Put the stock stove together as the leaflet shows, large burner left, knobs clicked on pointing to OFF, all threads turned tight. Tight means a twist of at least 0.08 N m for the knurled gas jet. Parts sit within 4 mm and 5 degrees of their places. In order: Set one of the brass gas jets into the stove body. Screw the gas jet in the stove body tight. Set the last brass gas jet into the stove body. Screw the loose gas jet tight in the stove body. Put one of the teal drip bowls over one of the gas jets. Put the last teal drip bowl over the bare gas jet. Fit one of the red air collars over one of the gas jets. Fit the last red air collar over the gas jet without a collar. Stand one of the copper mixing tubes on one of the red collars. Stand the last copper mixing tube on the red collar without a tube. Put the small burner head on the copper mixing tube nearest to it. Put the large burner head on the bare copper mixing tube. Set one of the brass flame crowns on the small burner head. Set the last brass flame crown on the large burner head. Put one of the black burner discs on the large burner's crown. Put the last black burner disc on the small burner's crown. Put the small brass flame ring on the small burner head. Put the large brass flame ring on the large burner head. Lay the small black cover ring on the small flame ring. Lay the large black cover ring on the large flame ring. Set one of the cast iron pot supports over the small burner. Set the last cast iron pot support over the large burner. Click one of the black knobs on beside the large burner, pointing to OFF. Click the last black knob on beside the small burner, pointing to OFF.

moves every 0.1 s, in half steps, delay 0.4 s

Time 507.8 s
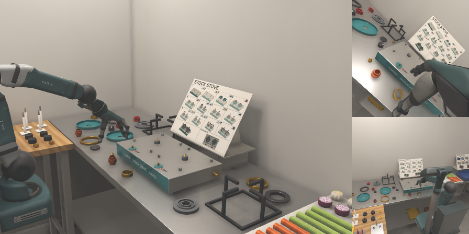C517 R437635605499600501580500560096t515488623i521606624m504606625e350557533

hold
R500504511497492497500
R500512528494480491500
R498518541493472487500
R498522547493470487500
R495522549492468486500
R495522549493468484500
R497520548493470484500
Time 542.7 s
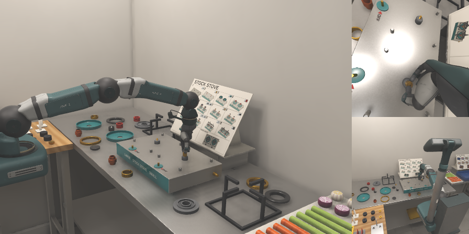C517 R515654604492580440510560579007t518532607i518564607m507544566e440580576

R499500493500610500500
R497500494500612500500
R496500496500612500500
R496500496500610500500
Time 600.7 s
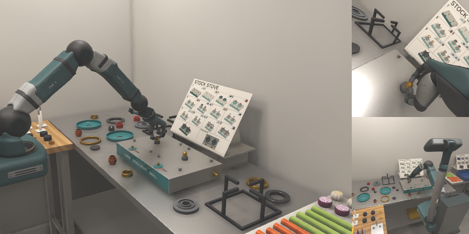C517 R482655652494599510585499553004t511533607i518560608m507545562e413544586

R497504500537538509500
R499506501532528504500
R499506501525520503500
R500506503514512503500t516520486i505478484
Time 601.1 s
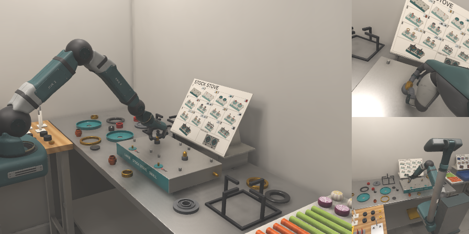C517 R482654653491592539598500522003t509534606i518560609m507545562e413543585

hold
hold
R501504504500500500500t511515491i503482489
Rt505505498i501493497
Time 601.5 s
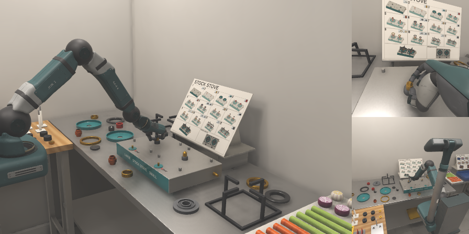C517 R482654653497583556600500506003t507535605i518561609m507545562e413543585

Rt500499500i500501500
Rt499496500i499503500
R501504504t499494501i499505500
Rt503488502i498511498m500499505
R501498496t507491502i499509498m500499506
R501498496t508494501i499505499m500501507
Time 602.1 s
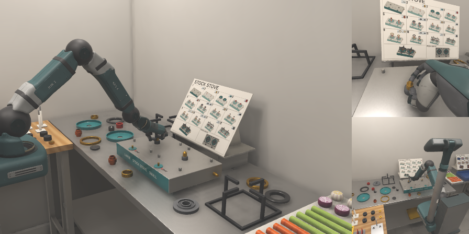C517 R481654654497583556600500506004t507534605i518562609m507545562e413543585

R501500499t507499500i500500499m500500506
Ri500499500m500500505
R500498500t503500500i500499500m499499504
R500496500
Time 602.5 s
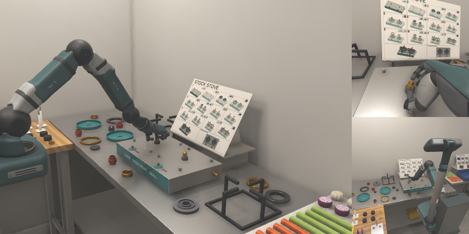C517 R481655654497583556600500506019t512524607i517572608m507544568e413544585

R499494501
Rm500500501
hold
hold
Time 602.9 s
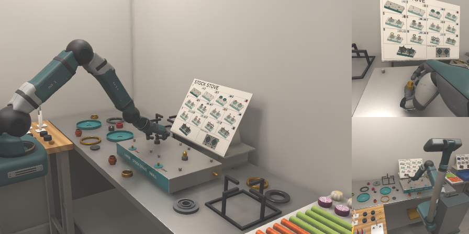C517 R482654654497583556600500506019t516523607i517571608m506544574e413543585

R500486500
R500472500
R499470499
R500476500
R500486500
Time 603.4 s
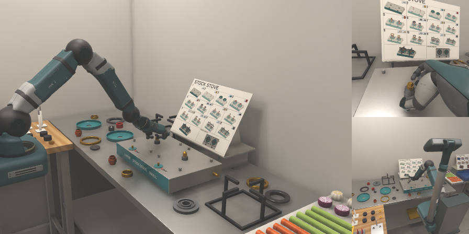C517 R482654654497583556600500506019t517523607i517571608m506544574e412542584

hold
hold
hold
Rt500499501i500501502
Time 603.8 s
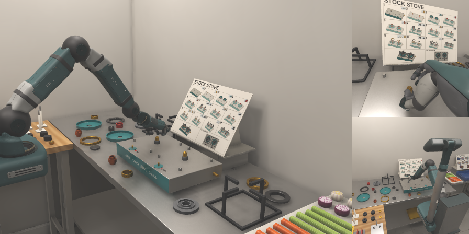C517 R481648654497583556600500506019t517523607i517571608m506544574e410540583

Rt501494508i500508510m500501511
Rt502482516i501521517m499514535
Rt499471516i504529514m499537547
Rt500472508i507525506m501558538
Rt498481501i506513500m501545518
Rt498492498i504505499m501528502
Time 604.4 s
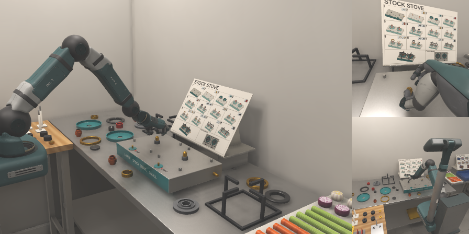C517 R481648654497583556600500506024t517520611i516576615m506543581e410539583

Rm501512499
hold
R499498501t499507501i500496501m500494500
R490486510497494497500t500517501i500488501m500488500
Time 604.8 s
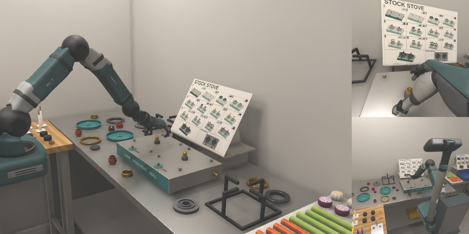C517 R481648654497583556600500506096t517490624i523605625m506597626e410539583

R476476521494486494500t500516501i500487501m500488500
R456482535492478489500t500513500i500488500m500488500
R443496548492472486500t500513500i500489500m500488500
R436506555490470484500t500515500i500489500m500488500
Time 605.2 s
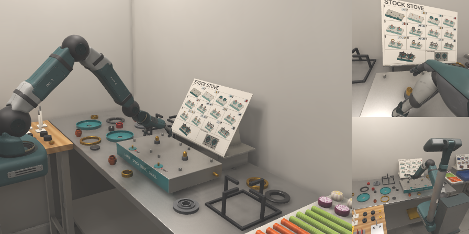C517 R481647654496583556600500506095t515492624i524603625m506601625e409539582

R433512555490468484500t500514500i500489500m500488500
R433516555490468484500t500511500i500489500m500488500
R433516557490468484500t500509500i500488500m500488500
R432518556492468483500t500508500i500487500m500488500
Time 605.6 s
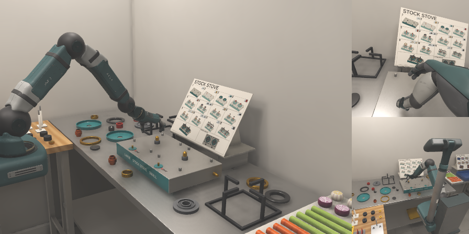C517 R471644662495587550597492524060t515511624i524587626m506585625e405537585

R432518553492468483500t500501500i500496500m500498500
R433516555492470483500t501513496i499492498m500493497
R432516556493468482500t500503500i500495500m500496500
R430518555493468482500
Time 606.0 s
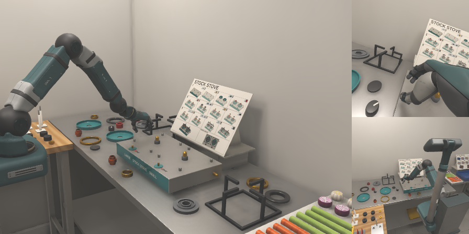C517 R457648674496591541586483547032t515524624i524573626m506571625e401539592

R430518555493470482500t500503500i500498500m500499500
R430520555494470480500t502521493i499489496m499490496
R430520555496470479500t500499500i501500500m500500501
R429528553494470480500i500502501m500502502
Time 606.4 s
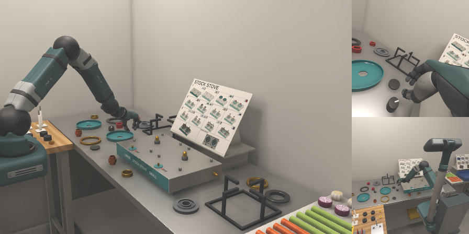C517 R443652685500594535570475567017t516532623i523564625m506564624e396543598

R433532552496472482500
R449536539497480486500
R467536524500488492500i500501500
R484524510500494497500
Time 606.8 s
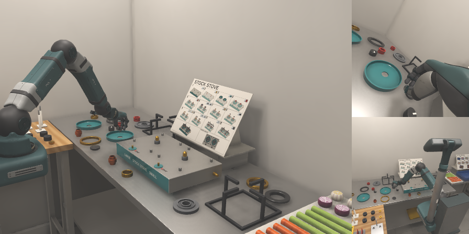C517 R428657696507595531548470582005t516540622i524559624m506560624e391548606

hold
R497500500
hold
R500502500
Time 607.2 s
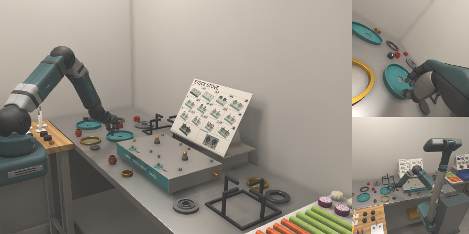C517 R419664704511595530533468589018t515530624i523563625m506563626e389554611

R500516500
R500532500501500499500
R500538500
R500536500t500504501i500496500m500495500
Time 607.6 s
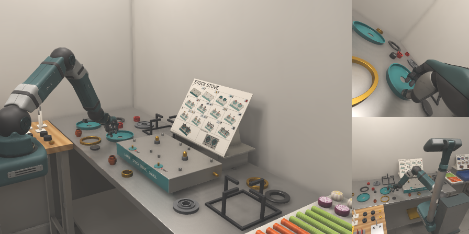C517 R419665704511595530533468589018t515530624i524563625m506563626e389554611

R500524497i500495500
R501510499t500504500m500494500
R500506500t500505500i500495500m500494500
Rt500505500i500495500m500494500
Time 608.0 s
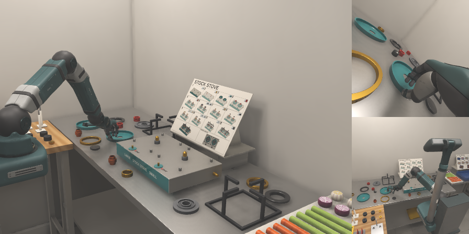C517 R419671704512594531533467589018t515530624i524563625m506563626e390559614

R500506500i500495500m500494499
Rt500499500i500494500m500499499
Rt500503499i500498499m500497498
R500506500t501510497i499495498m500494497
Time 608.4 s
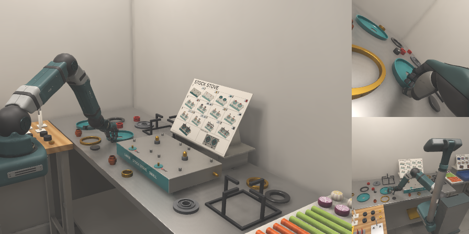C517 R419673704512594531533467589005t515537624i524557626m506556626e390560614

Rt501516494i498493496m499491496
Rt502517493i498491496m499490495
Rt502517493
Ri498491496
